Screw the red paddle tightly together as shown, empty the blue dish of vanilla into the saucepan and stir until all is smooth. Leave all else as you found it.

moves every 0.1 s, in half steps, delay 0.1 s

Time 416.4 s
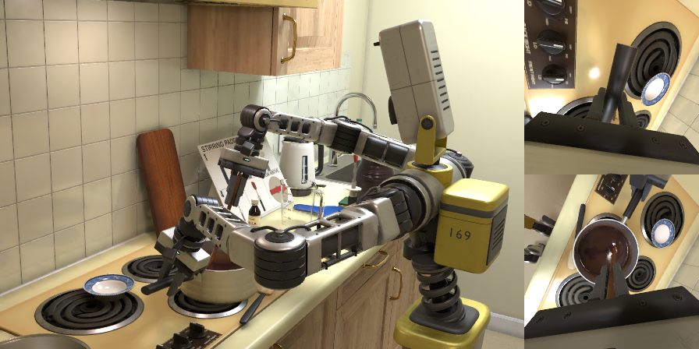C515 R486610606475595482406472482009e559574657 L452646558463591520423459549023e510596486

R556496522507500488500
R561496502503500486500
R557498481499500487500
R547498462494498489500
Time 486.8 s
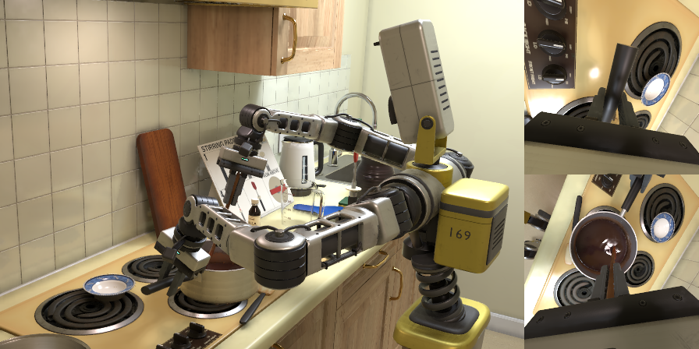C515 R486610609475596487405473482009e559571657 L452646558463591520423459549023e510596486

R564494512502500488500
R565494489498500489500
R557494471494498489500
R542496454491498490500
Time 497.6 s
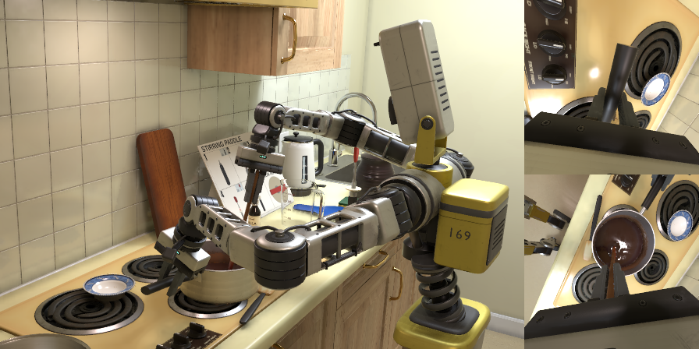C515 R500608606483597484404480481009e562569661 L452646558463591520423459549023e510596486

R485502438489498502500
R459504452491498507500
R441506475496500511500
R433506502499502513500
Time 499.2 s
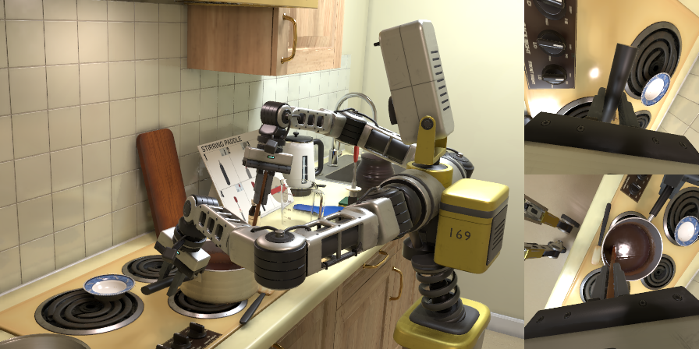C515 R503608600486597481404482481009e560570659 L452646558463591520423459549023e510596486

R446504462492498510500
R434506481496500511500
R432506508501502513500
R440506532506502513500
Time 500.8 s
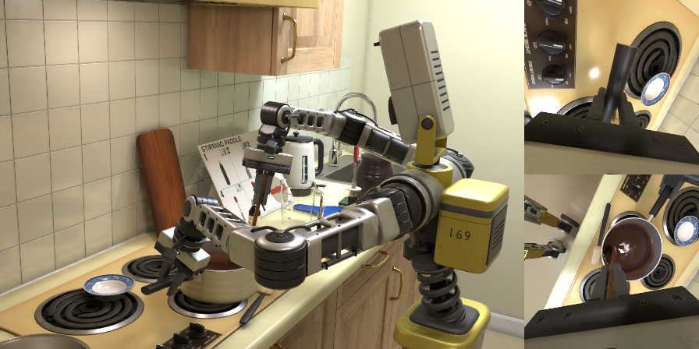C515 R502608600485597481404482481009e561570659 L452646558463591520423459549023e510596486

R488500482
hold
hold
hold
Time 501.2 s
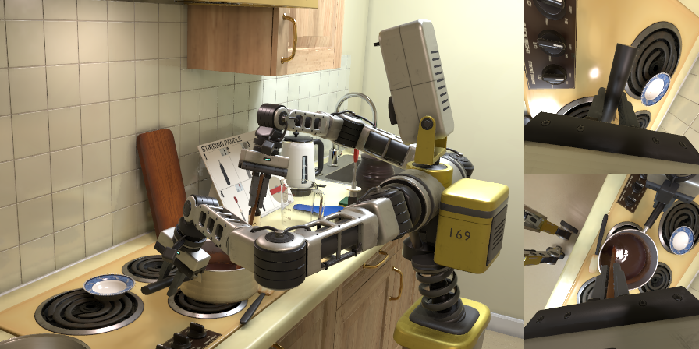C515 R500609597484596479404480481009e560571657 L452646558463591520423459549023e510596486

hold
hold
hold
hold
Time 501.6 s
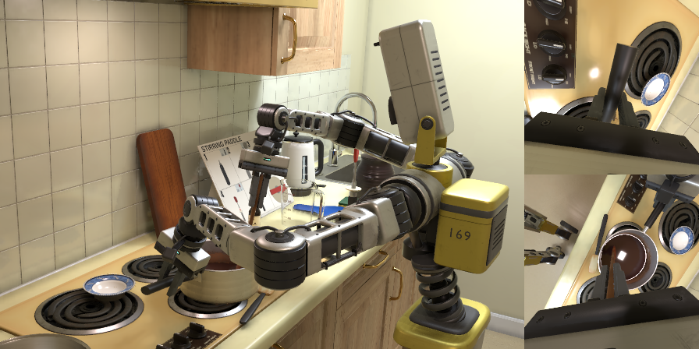C515 R500609597484596479404480481009e560571657 L452646558463591520423459549023e510596486

hold
hold
hold
hold
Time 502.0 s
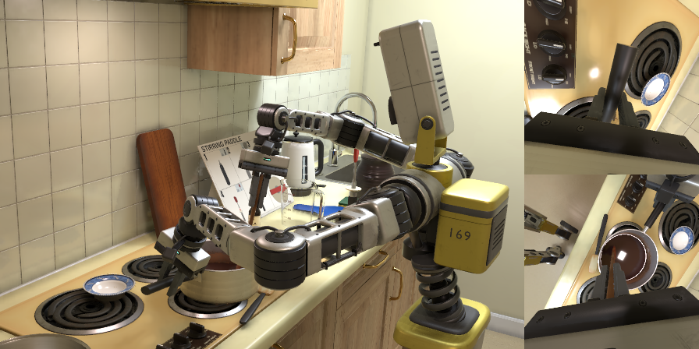C515 R500609597484596479404480481009e560571657 L452646558463591520423459549023e510596486

hold
hold
hold
hold
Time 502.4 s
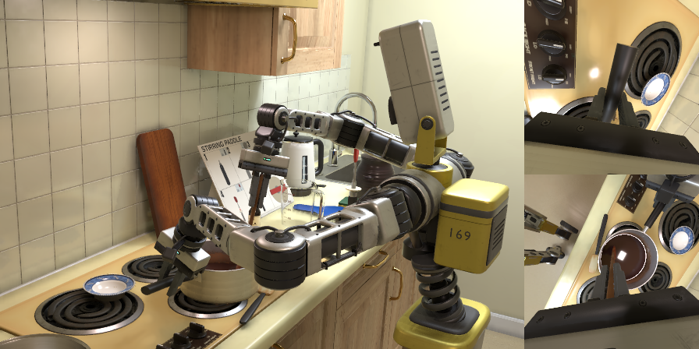C515 R500609597484596479404480481009e560570657 L452646558463591520423459549023e510596486

hold
hold
hold
hold
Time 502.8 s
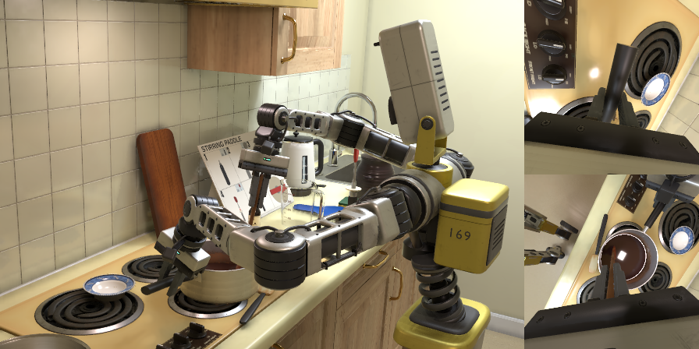C515 R500609597484596479404480481009e560570657 L452646558463591520423459549023e510596486

hold
hold
hold
hold
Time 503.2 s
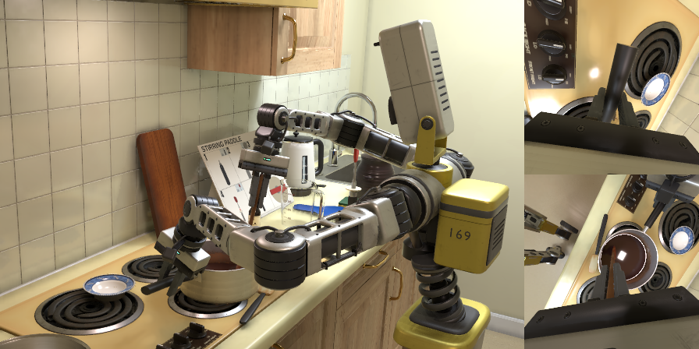C515 R500609597484596479404480481009e560571657 L452646558463591520423459549023e510596486

hold
hold
hold
hold
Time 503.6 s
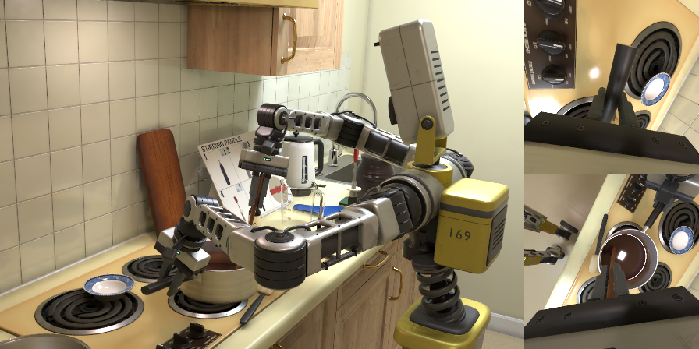C515 R500609597484596479404480481009e560571657 L452646558463591520423459549023e510596486

hold
hold
hold
hold
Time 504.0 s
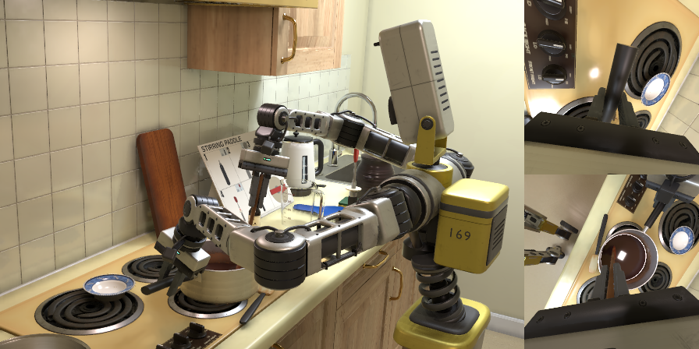C515 R500609597484596479404480481009e560570657 L452646558463591520423459549023e510596486

hold
hold
hold
hold
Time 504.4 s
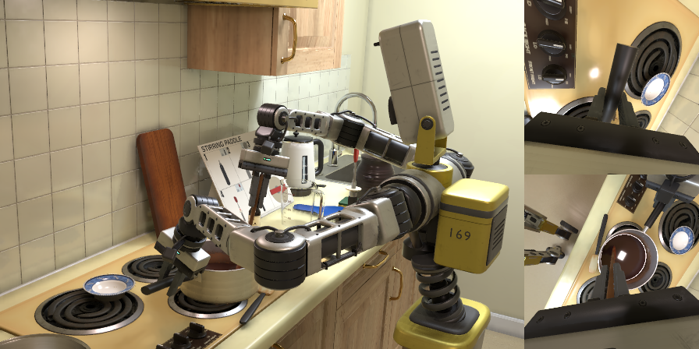C515 R500609597484596479404480481009e560571657 L452646558463591520423459549023e510596486

R500498500
R507484494499500491500
R511468489500500485500
R512472492501500487500
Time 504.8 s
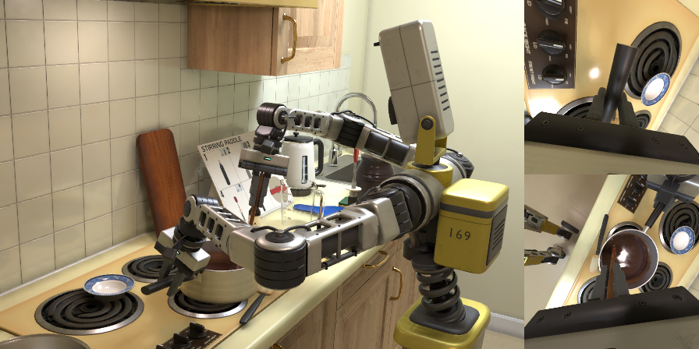C515 R501606596488597478403484481009e559569654 L452646558463591520423459549023e510596486

R511486498501500492500
R508506501
R502520501501500498500
R499522497500500500500
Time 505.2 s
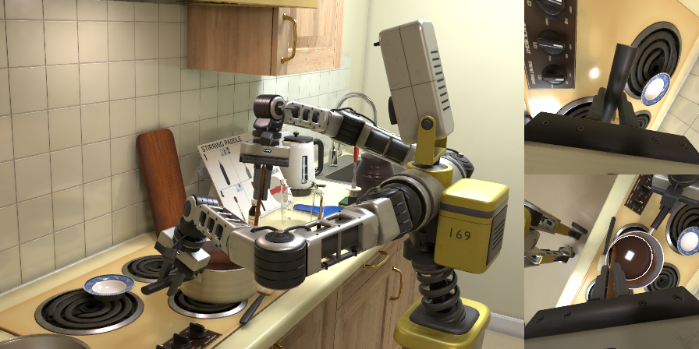C515 R503605596493598479402489481009e559569654 L452646558463591520423459549023e510596486

R497516492499500502500
R492510486498500506500
R488506482495500509500
R484504481494500510500
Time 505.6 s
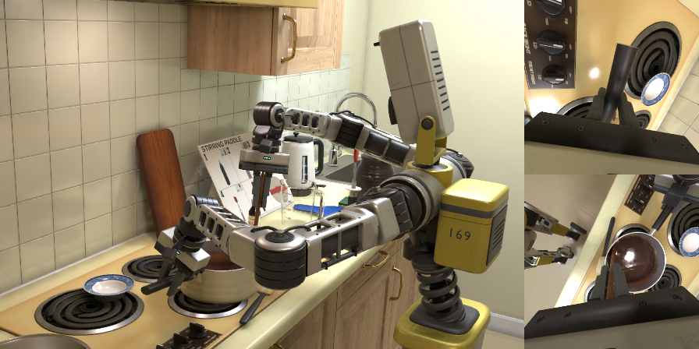C515 R501608594491597478403487481009e558571653 L452646558463591520423459549023e510596486

R479504481495500513500
R472504483495498513500
R468504488496498511500
R464504494499500508500
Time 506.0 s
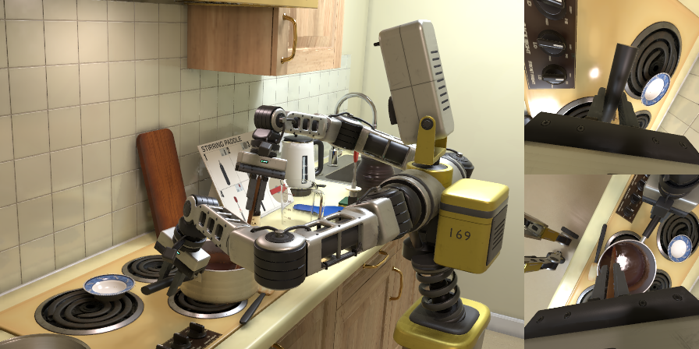C515 R496609590483595474404477481009e557572652 L452646558463591520423459549023e510596486

R462504498500502506500
R466498506500502506500
R469490507502500507500
R470482505502500507500
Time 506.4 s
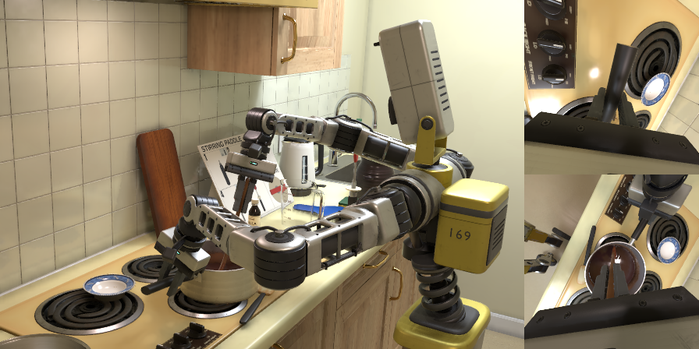C515 R489609590478594474406473482009e556572648 L452646558463591520423459549023e510596486

R470480501
R478496502500500504500
R489514502
R498520499
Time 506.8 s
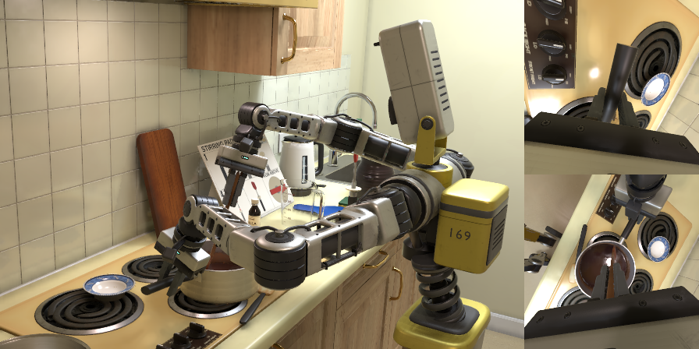C515 R484607591475594475406470481009e555572644 L452646558463591520423459549023e510596486

R507516498498500499500
R522510500499500497500
R532502506500500494500
R539496515501500492500
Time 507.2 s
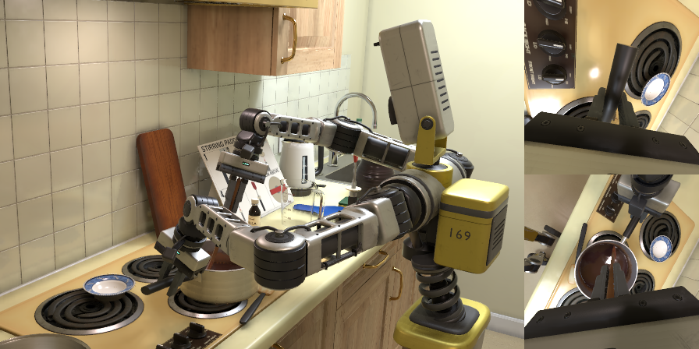C515 R486610591476594475406471481009e556573648 L452646558463591520423459549023e510596486

R539494522503500493500
R534496528505502493500
R526498534507502494500
R503492536507502498500
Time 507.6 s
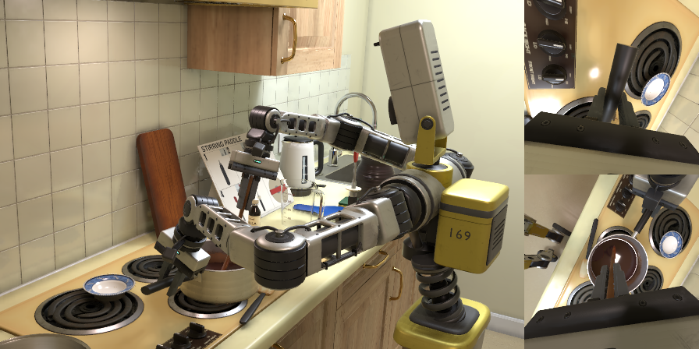C515 R494609596480596478405476482009e559571655 L452646558463591520423459549023e510596486

R479486537506500502500
R456482536506502507500
R441484535506502511500
R439492530506502511500
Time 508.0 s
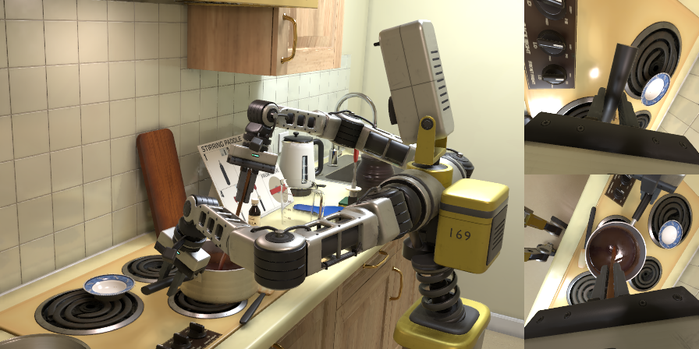C515 R488606604478596482405475482009e558570653 L452646558463591520423459549023e510596486

R447502526505502510500
R468514515503502508500
R491524507
R502522505
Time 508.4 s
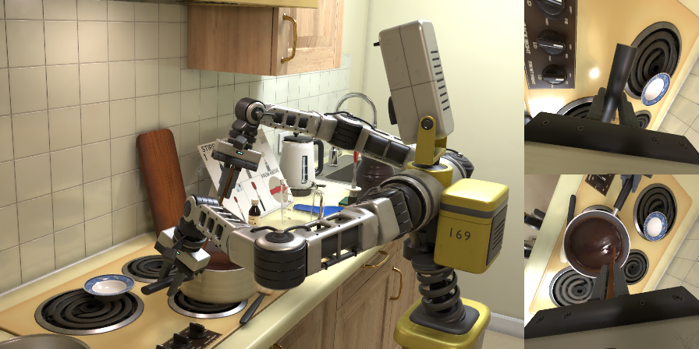C515 R479607608472595486407469482009e557571650 L452646558463591520423459549023e510596486

R507514509501500498500
R518506515503500497500
R526502521504502495500
R532498521505502493500
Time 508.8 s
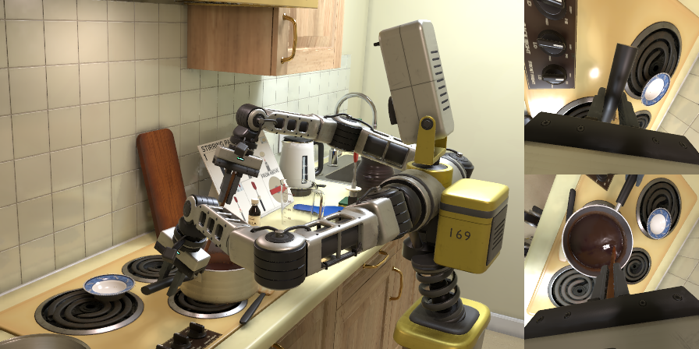C515 R482610611473595487406471481009e558572655 L452646558463591520423459549023e510596486

R536496518503500493500
R539496515503500493500
R541496512501500492500
R537496504502500490500
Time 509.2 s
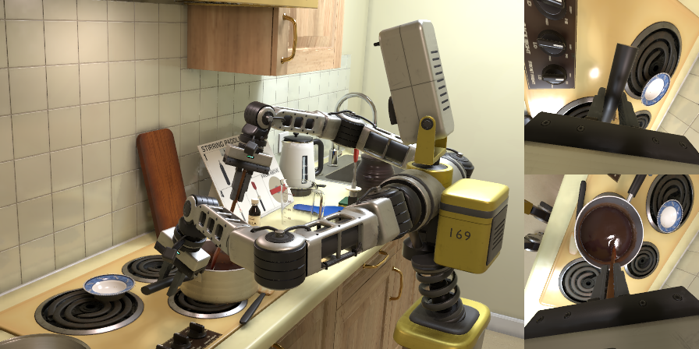C515 R490609614477597490405476481009e561570661 L452646558463591520423459549023e510596486

R531494497501500487500
R524488492501498487500
R519484490499498491500
R516478487499500491500
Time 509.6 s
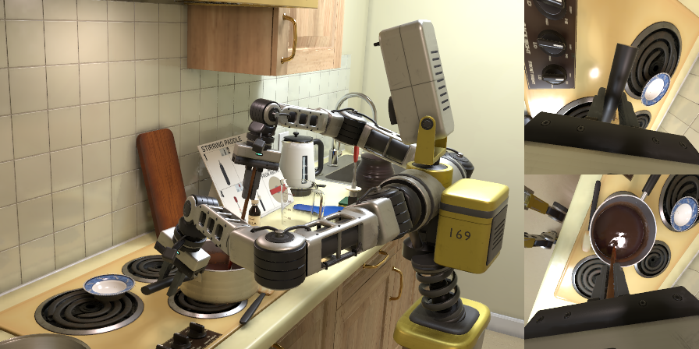C515 R496608614486598490403484481009e562569660 L452646558463591520423459549023e510596486

R514476491499500491500
R511492494
R506512496499500497500
R500522500
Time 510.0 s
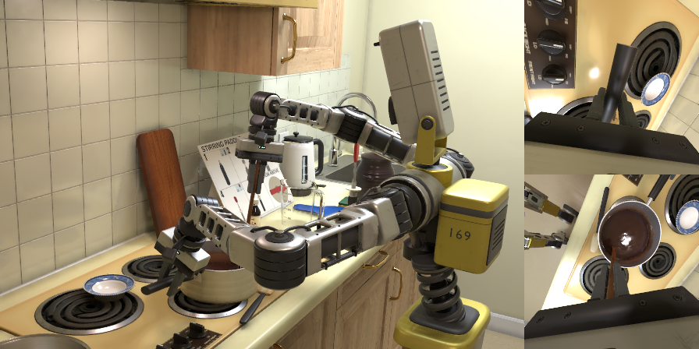C515 R499605612490599490403488480009e561568659 L452646558463591520423459549023e510596486

R495520502499500502500
R488512504500500506500
R482506502500500511500
R477504493497500514500
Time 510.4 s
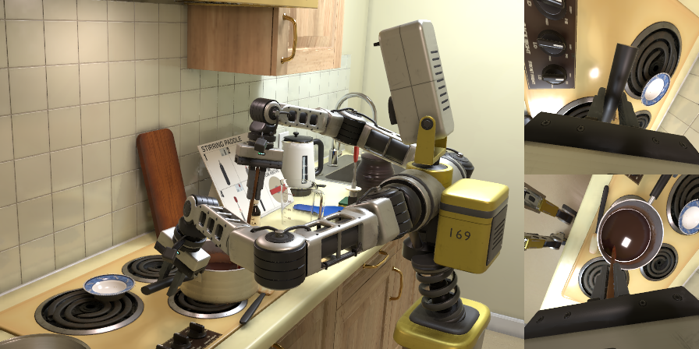C515 R497608612488599489403486481009e561569660 L452646558463591520423459549023e510596486

R475506486496500516500
R473504476494500510500
R473504470493500506500
R477502465494498504500
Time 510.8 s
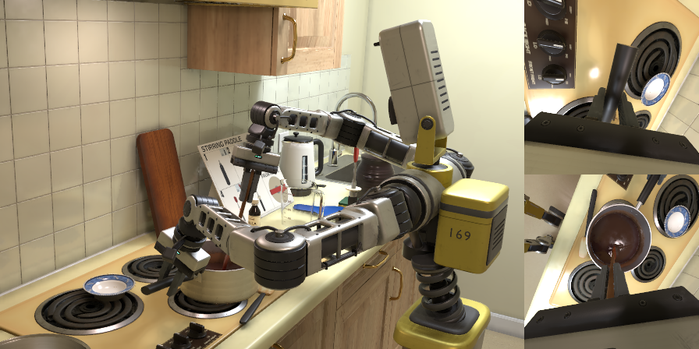C515 R492609609479597486404477481009e560571658 L452646558463591520423459549023e510596486

R486500469494498504500
R493500480
R498500493
hold
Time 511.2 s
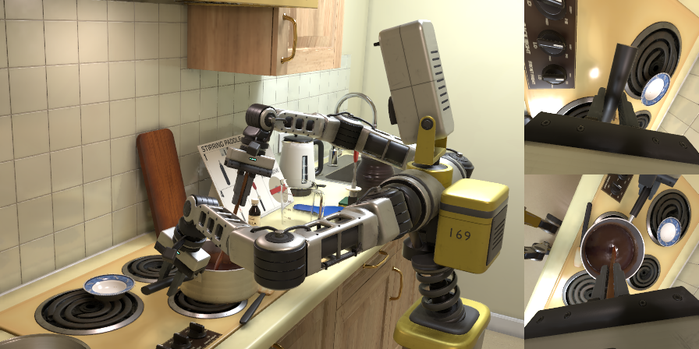C515 R489610603477596482405474481009e558572655 L452646558463591519423459549023e510596486

hold
hold
hold
hold
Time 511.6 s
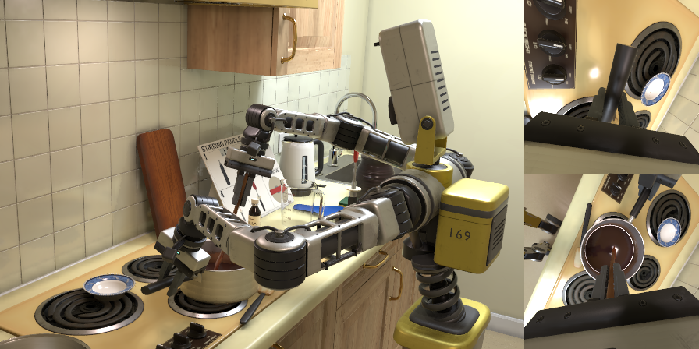C515 R489610603478596482405474481009e559572655 L452646558463591519423459549023e510596486

hold
hold
hold
hold
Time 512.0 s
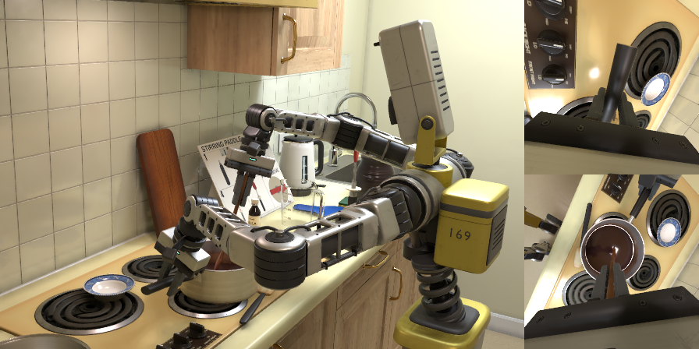C515 R489610603478596482405474481009e559571655 L452646558463591519423459549023e510596486

hold
hold
hold
hold
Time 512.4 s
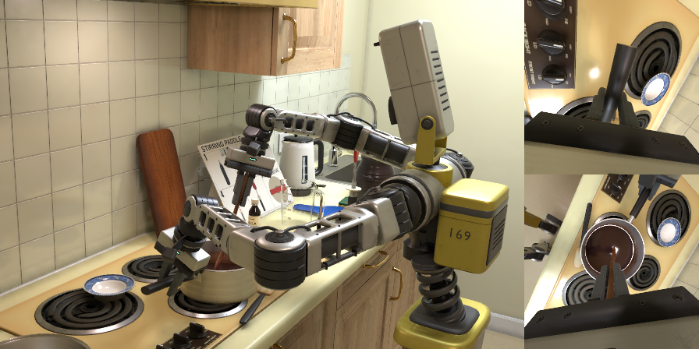C515 R489610603478596482405474481009e559571655 L452646558463591519423459549023e510596486

hold
hold
hold
hold
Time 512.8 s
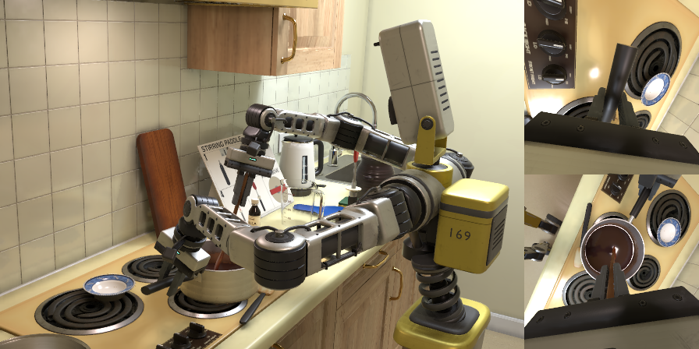C515 R489610603478596482405474481009e559571655 L452646558463591519423459549023e510596486

hold
hold
hold
hold
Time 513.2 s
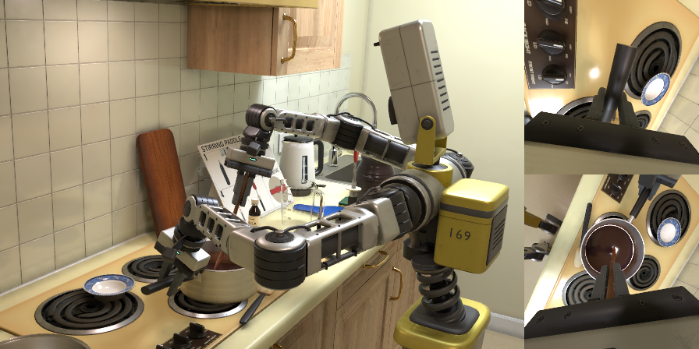C515 R489610603478596482405474481009e559571655 L452646558463591519423459549023e510596486

hold
hold
hold
hold
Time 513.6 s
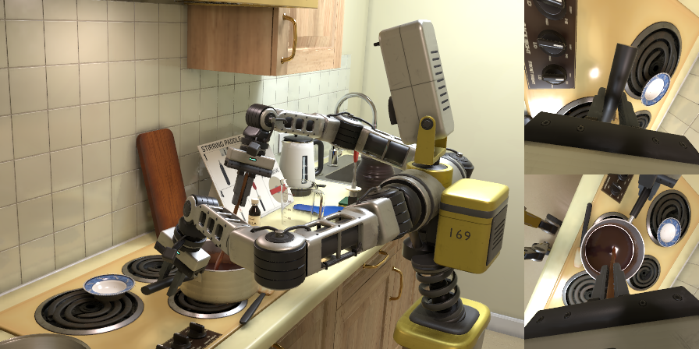C515 R489610603478596482405474481009e559571655 L452646558463591519423459549023e510596486

R501500503
R511498517503500499500
R524498527506502496500e515486523
R543496510501500492500
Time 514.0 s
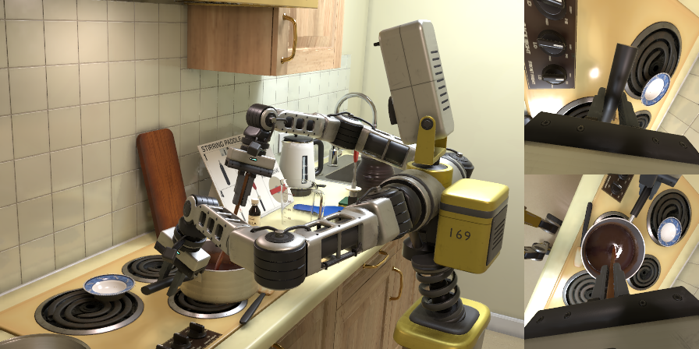C515 R491609605478596484405475481009e560570658 L452646558463591520423459549023e510596486

R550496481497498490500
R524498456493498495500
R490500444491498501500
R456504464493500506500
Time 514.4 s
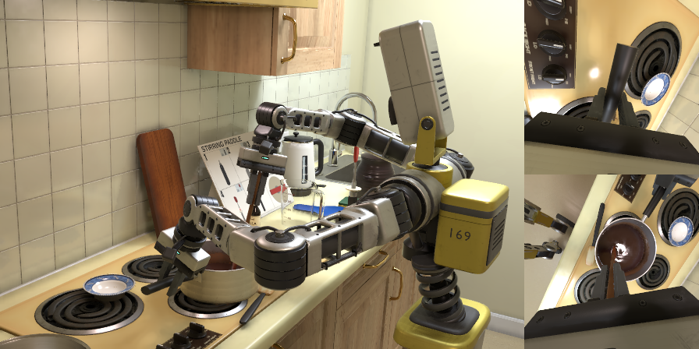C515 R498609600482597481404479481009e560570657 L452646558463591519423459549023e510597486

R439506498498500510500
R452504535505502508500
R482502557509504505500
R521496556509502499500
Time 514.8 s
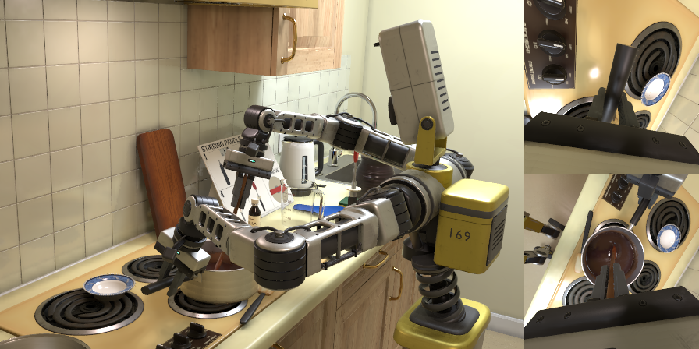C515 R488610602477596482405474481009e558571654 L452646558463591519423459549023e510597486

R553494536507500492500
R563494499501500487500
R554496465494498489500
R522498444491498496500
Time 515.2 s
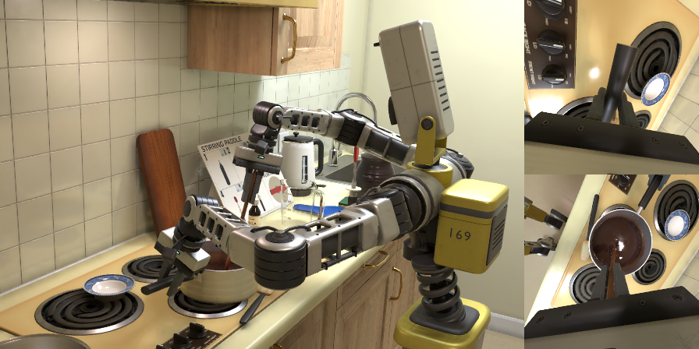C515 R498609606482597484404479481009e562569661 L452646558463591520423459549023e510597486

R485502438489498502500
R453504456491498507500
R436506483496500511500
R438506521505502510500
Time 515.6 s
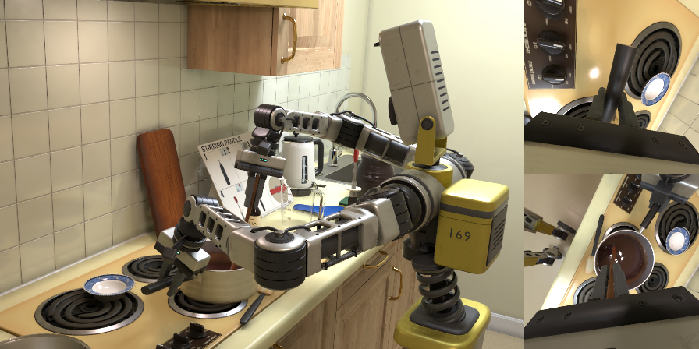C515 R493609596481595478405476481009e558571653 L452646558463591520423459549023e510597486

R455504549510502508500
R490500563511502504500
R523496563510504497500
R552494542507502492500
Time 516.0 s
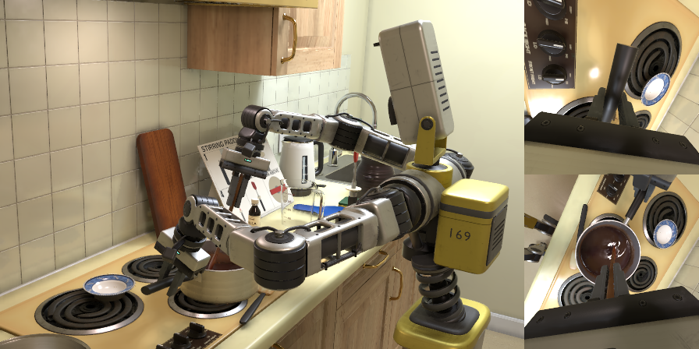C515 R487610606476596484406473481009e559571656 L452646558463591520423459549023e510597486

R568494514502500488500
R562496479496498488500
R547496452491498490500
R515500435489498496500
